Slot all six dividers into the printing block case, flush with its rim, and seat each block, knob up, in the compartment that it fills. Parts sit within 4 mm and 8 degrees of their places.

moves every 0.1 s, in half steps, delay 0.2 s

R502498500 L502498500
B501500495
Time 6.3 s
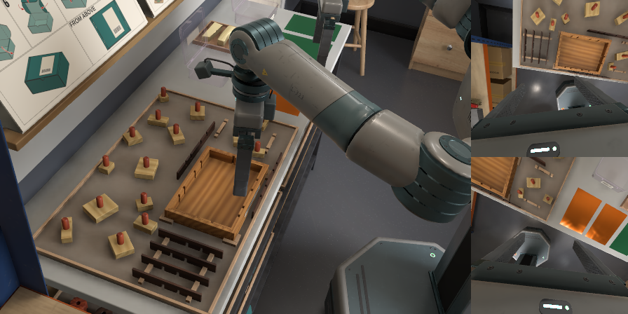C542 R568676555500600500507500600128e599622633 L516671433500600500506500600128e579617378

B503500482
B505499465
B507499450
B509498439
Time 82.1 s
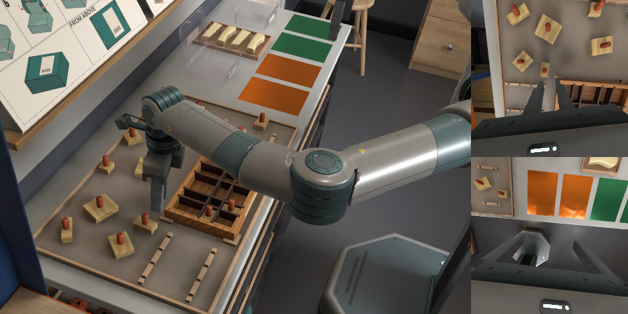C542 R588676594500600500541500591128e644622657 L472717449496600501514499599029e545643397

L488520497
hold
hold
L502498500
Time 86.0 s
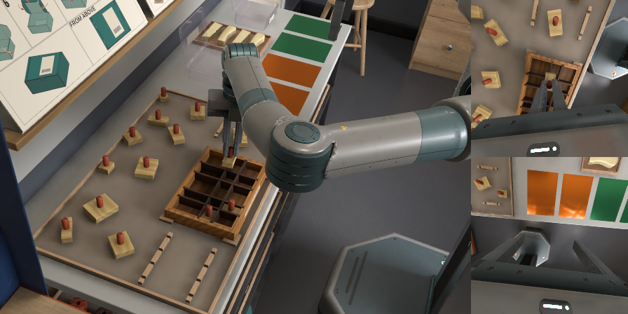C542 R588676594500600500541500591128e643622657 L513714494499600500600501505013e537642413

hold
hold
hold
L502498500
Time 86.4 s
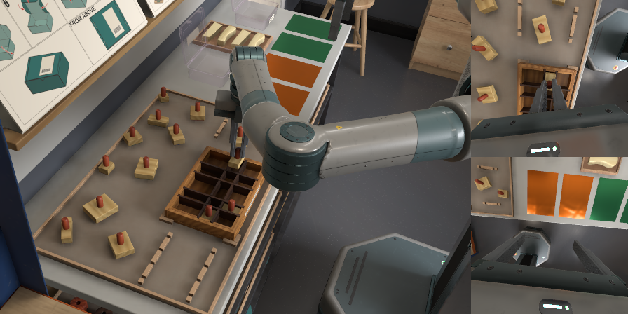C542 R588676594500600500541500591128e643622657 L518719498500600500600500492013e537644415

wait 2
L502502500
L502504500
L502508500
L502512498
L502518498
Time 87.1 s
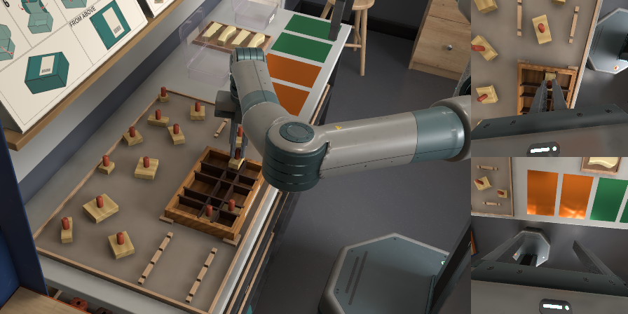C542 R588676594500600500541500591128e643622657 L518719498500600500600500492013e537645415

L502524500e498508504
L502528500502500500500
L502526500
L502520500
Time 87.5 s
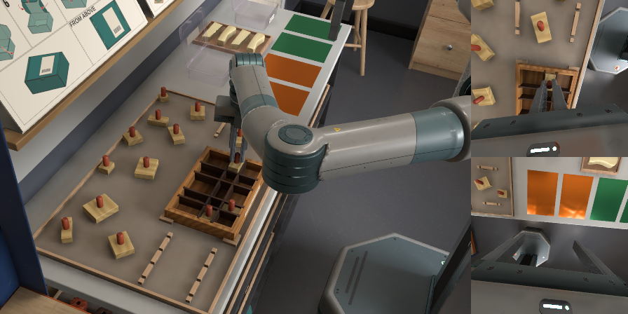C542 R588676594500600500541500591128e643622657 L518723498500600500600500492013e537646415

L502512500
hold
hold
L502502500500500500510
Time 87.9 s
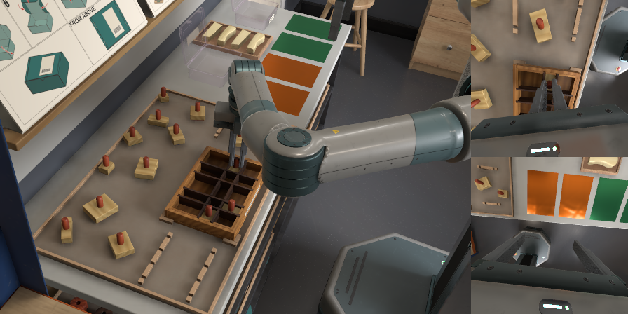C542 R588676594500600500541500591128e643622657 L518727498500600501600500492013e537648415

hold
hold
hold
L502494500
L502488500
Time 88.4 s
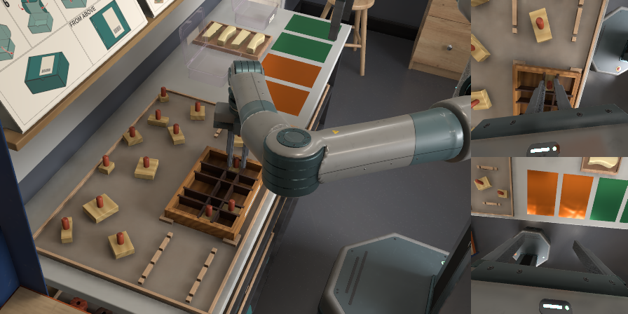C542 R588676594500600500541500591128e643622657 L518727498500600500600500492023e537648416

L502478502
L504472516
L505470536500502500500
L506478568498504500500
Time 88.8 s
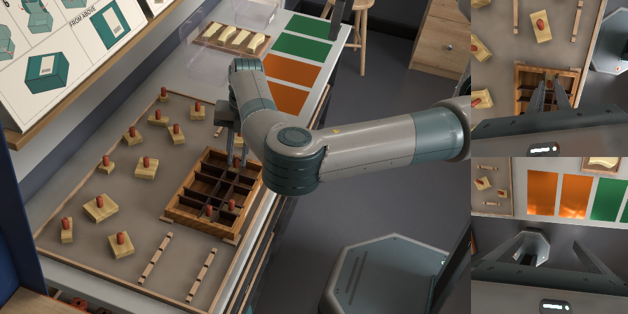C542 R588676594500600500541500591128e643622657 L518725498500600501600500492023e537647415

L509488596498506500506
L511494613500508500500e472494611
L511498615500508500500
L510496602500506502500
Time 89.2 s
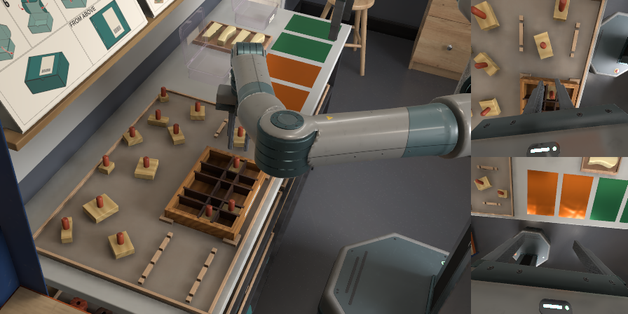C542 R588676594500600500541500591128e643622657 L519722511500600500599500489029e534646425

L510498585500504502500
L508498562
L506500540502502500500
L502500518
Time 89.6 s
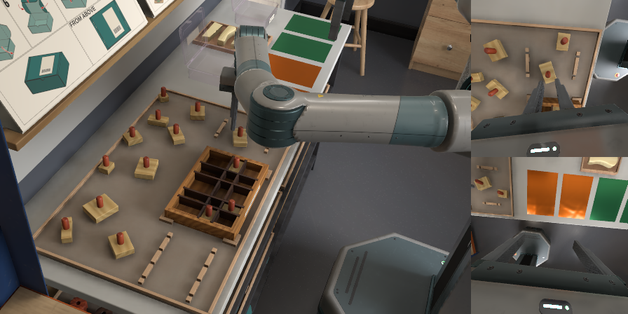C542 R588676594500600500541500591128e643623657 L521722529500600499599500486029e531645444

hold
hold
hold
hold
hold
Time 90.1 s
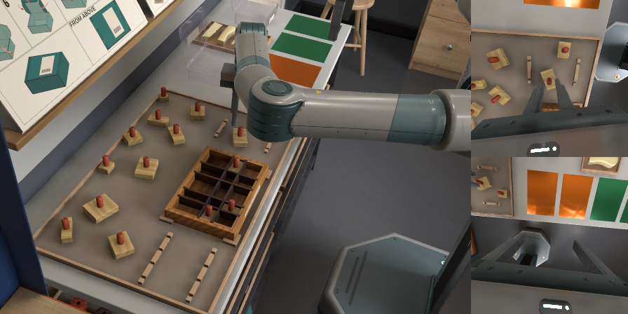C542 R588676594500600500541500591128e643623657 L521722533500600500599500485029e530646449

hold
L502498496
hold
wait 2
L500510498
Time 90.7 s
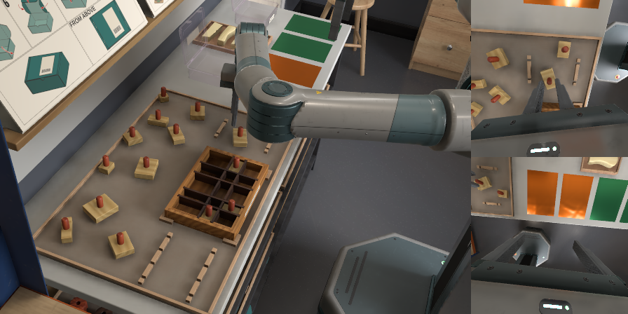C542 R588676594500600500541500591128e643623657 L521722533500600500599500485029e530646448

L502522498
L502532498
L502530500
L502524498
L502514498
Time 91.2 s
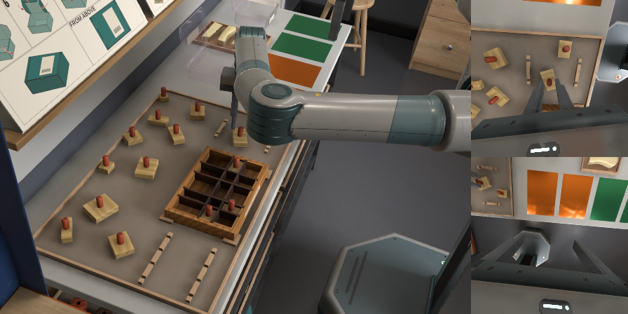C542 R588676594500600500541500591128e643623657 L521725532500600500599500485029e530648448

hold
hold
hold
L500498500500500500471
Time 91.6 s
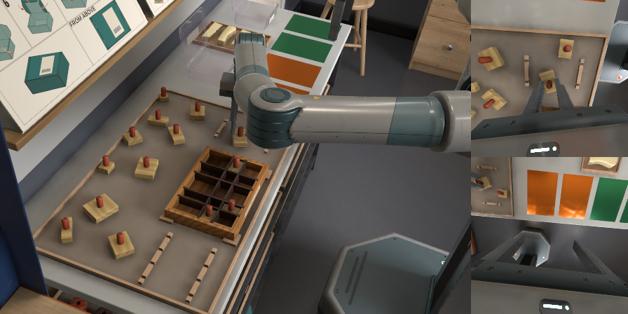C542 R588676594500600500541500591128e643623657 L521729532500600500599500485029e531650448

hold
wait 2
L502496498
L502486498
L502472498
